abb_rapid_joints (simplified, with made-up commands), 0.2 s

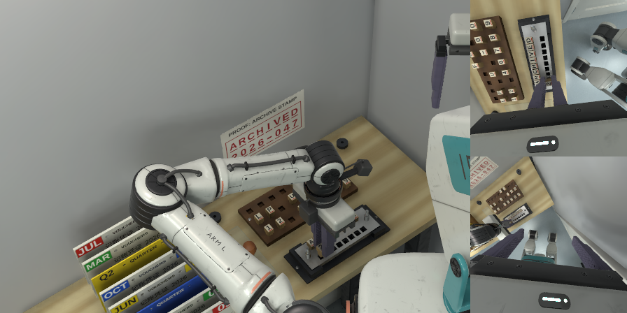R joints 145 0 -119 52 149 -107 46, 440 -32 1188, 0 0 -100, 0 -100 0, 128. L joints 116 53 -119 124 99 -75 15, 372 221 837, 0 -1 -100, -77 -64 1, 16. Torso joints 269. Camera -490 201 2149, 63 13 -76, 10 -99 -9
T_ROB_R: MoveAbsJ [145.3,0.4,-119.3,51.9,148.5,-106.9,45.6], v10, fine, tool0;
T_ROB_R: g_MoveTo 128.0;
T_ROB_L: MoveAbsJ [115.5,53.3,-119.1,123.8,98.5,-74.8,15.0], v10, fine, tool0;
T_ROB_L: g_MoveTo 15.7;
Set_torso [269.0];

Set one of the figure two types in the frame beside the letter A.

T_ROB_L: MoveAbsJ [114.1,53.1,-119.7,123.7,96.9,-73.6,15.5], v60, fine, tool0;
T_ROB_L: g_MoveTo 0.0;
